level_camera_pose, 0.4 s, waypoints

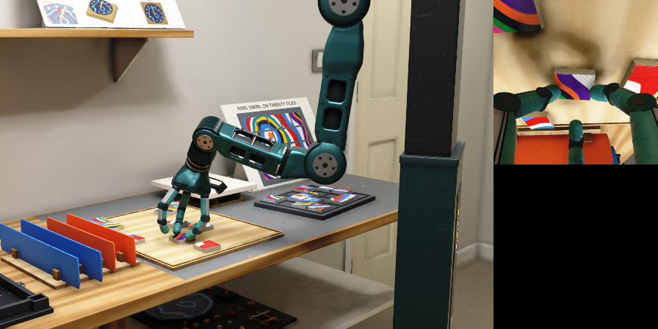R -159 440 1449, -27 94 -22, 20 -17 -97, 46, tips 0 -30 153, 24 14 152, -32 18 152. Base. Camera 479, 0 19 98, 100 0 0
R460610612473594478520483403046t500500500i500500500m500500500 B500500500

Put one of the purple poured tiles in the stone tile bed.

R467599625472594483505484401031t500508497i488492494
